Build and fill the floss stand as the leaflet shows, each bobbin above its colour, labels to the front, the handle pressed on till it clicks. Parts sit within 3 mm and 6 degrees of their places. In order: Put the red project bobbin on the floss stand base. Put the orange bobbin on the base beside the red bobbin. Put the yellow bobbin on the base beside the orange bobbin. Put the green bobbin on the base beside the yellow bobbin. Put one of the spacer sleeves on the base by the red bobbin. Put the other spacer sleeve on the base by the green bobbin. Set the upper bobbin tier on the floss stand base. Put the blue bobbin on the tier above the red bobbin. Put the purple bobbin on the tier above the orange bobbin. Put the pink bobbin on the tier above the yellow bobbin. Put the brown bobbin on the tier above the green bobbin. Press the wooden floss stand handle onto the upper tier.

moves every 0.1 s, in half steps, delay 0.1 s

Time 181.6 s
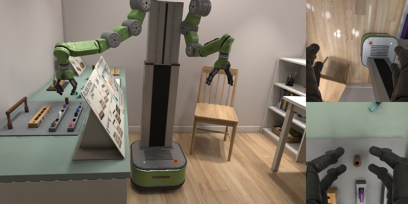C520 R375609577496598521599500515043t518471647i518529647m482529647r482471646e434531614 L608585600500600500401500486126t518574647i518426647m482426647r482574647e573544666

R501530503
R501526503
R503522504
R501516503
hold
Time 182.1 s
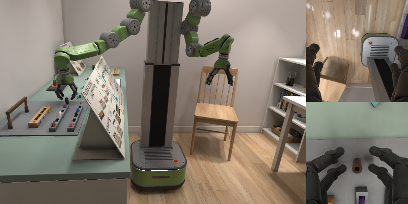C520 R375616577497598520599500515043t518471647i518529647m482529647r482471646e433531613 L607585600500600500401500486126t518574647i518426647m482426647r482574647e573544666

hold
hold
hold
Rm500491502r500509502
Rm500489501r500511501
Rm500488500r500512500
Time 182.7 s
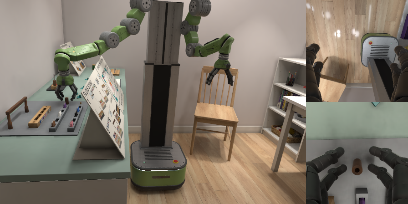C520 R375616577497598520599500515043t518471647i518529647m482524648r482476648e433531613 L608585600500600500401500486126t518574647i518426647m482426647r482574647e573544666

R504498502m500486498r500514498
Rm500486497r500514497
Rm500486497r500514497
Rm500485495r500515495
Rm500485495
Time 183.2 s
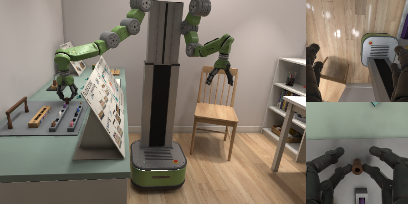C520 R375616577497598520599500515043t518471647i518529647m482516648r482485648e433531613 L608585600500600500401500486126t518574647i518426647m482426647r482574647e573544666

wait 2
R501490503
R501480503
R501468503
R502458501
R502456501
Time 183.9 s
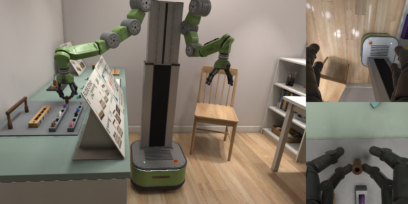C520 R375613577497598520599500515043t518471647i518529647m482516648r482485648e434531614 L607585600500600500401500486126t518574647i518426647m482426647r482574647e573544666

R502460501
R501476503
R501490503
hold
hold
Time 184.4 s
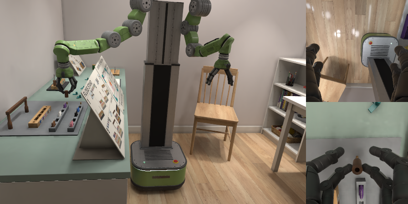C520 R375605577497598520599500515043t518471647i518529647m482515648r482485648e435530614 L608585600500600500401500486126t518574647i518426647m482426647r482574647e573544666

R497486512500496500500
R488472521500490500500
R478460532500484500500
R470456543500478500500
R462452555500472500500
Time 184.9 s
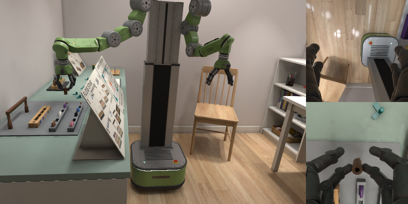C520 R371599581495598520597500524043t518471647i518529647m482515648r482485648e434529618 L608585600500600500401500486126t518574647i518426647m482426647r482574647e573544666

R457450561501468498500
R451448565502464501500
R451450565502464501500
R452452566500464500500
R454456567500466500500
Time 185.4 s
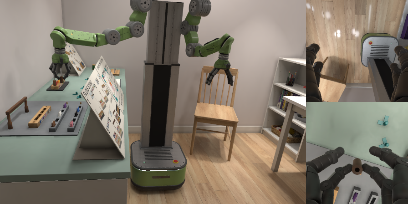C520 R358586598489598517585500553043t518471647i518529647m482515648r482485648e432526626 L607585600500600500401500486126t518574647i518426647m482426647r482574647e573544666

R457462561502468501500
R461468552502472501500
R467474544500476500500
R474482536500480500500
R482492527502486501500
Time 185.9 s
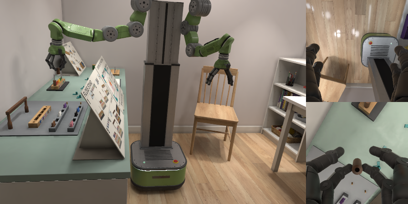C520 R348578610486598514569500572043t518471647i518529647m482515648r482485648e428523631 L608585600500600500401500486126t518574647i518426647m482426647r482574647e573544666

R489498519502492501500
R497500512500496500500
hold
hold
R502498501
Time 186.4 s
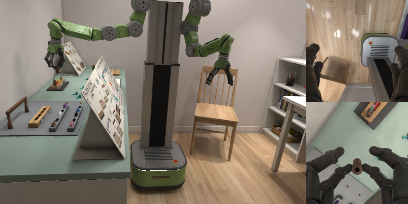C520 R345578615485598513563500577043t518471647i518529647m482515648r482485648e427522633 L608585600500600500401500486126t518574647i518426647m482426647r482574647e573544666

hold
B493500500
B481500500
B468500500
B457500500
B448500500
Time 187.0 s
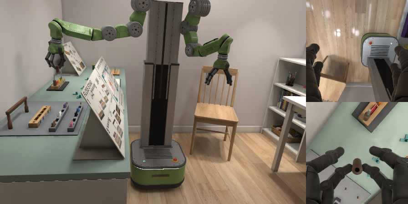C520 R344578620484598514563499577043t518471647i518529647m482515648r482485648e426522640 L607586606500600501401500486126t518574647i518426647m482426647r482574647e572544673

B442500500
B441500499
B443500499
B449500500
B456500500
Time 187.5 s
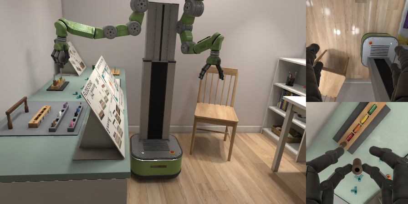C520 R340577653485598513564500577043t518471647i518529647m482515648r482485648e422522670 L602585638500600499401500486126t518574647i518426647m482426647r482574647e568544703

B467500500
B479500500
hold
hold
hold
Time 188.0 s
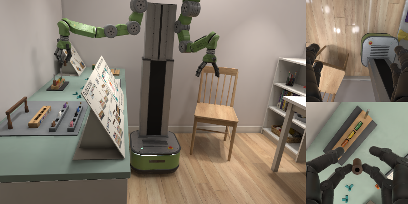C520 R338577668485598513564500577043t518471647i518529647m482515648r482485648e420522685 L600585653500600499401500486126t518574647i518426647m482426647r482574647e567544717

hold
hold
hold
hold
hold
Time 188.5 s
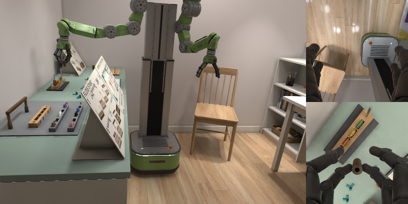C520 R338578667485598513564500577043t518471647i518529647m482515648r482485648e420522685 L600585652500600500401500486126t518574647i518426647m482426647r482574647e566544718

hold
R503498499
R497490507500496500500
R489482519500492500500
R481482531500486500500
